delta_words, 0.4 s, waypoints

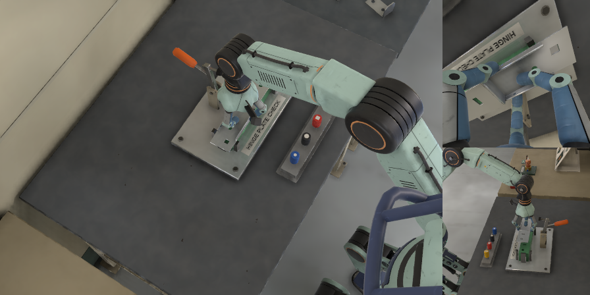R -12 1211 639, -2 100 -5, -100 -2 5, 40, tips 0 -37 146, 8 5 138, -32 21 147. Base. Camera 1314, -4 91 42, 100 4 0

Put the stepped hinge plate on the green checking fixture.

R right 8 down 5 away 28 tipaway 1 close 16t501522493i499500500m520474489 B499500500
